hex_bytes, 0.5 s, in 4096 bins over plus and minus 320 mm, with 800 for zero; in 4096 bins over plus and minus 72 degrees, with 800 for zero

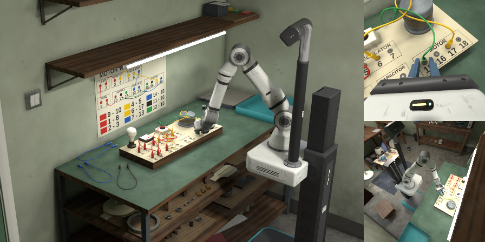R 108 1269 2753, -24 69 68, 94 0 33, 24. Base. Camera 1337, 0 40 92, 100 -1 0

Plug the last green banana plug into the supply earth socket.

82F7FC6607F37FE804BD9800800800
